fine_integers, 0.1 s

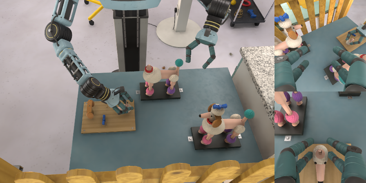R 519 -28 69, -1 69 -72, 100 1 0, 26, tips 19 -21 131, 19 22 131, -19 25 132, -19 -25 132. L 473 261 310, 63 -36 -69, -50 -87 0, 54, tips 19 35 131, 19 -35 131, -19 -35 131, -19 35 131. Base. Camera 1073 -6 981, -57 2 -82, 4 100 0
51908,-2784,6901,-17609,-17855,-7055,2610,1864,-2077,13098,1857,2154,13098,-1857,2473,13186,-1857,-2456,13199,47294,26074,31014,26248,-7048,11243,5361,1857,3495,13115,1857,-3486,13112,-1857,-3469,13121,-1857,3479,13113,0,0,0

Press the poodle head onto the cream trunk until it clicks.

51388,-2308,12229,-17590,-17849,-7071,2615,1863,-2070,13101,1857,2196,13142,-1857,1063,12805,-1857,-956,12799,47249,26064,31043,26246,-7053,11250,5406,1857,3515,13117,1857,-3519,13115,-1857,-3496,13158,-1857,3510,13150,-13,-10,-3
